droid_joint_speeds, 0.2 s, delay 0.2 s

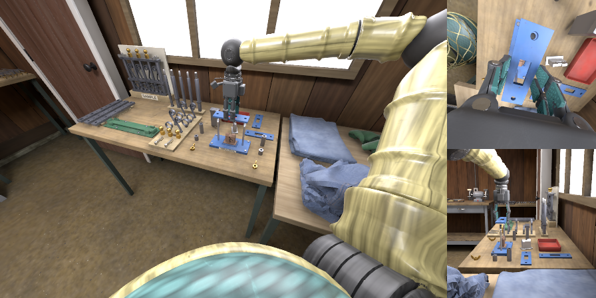R joints 141 49 47 110 -61 -81 -4, 669 -281 183, 0 0 -100, 76 -65 0, 50. Torso joints 459. Base. Head -21 42. Camera 128 -31 514, 69 -27 -67, -37 -93 0

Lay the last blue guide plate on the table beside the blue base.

[0.09, -0.02, 0.01, 0.18, 0.05, 0.04, 0.16, 0.68, -0.001, 0.000, 0.000, 0.00, 0.00, 0.00]
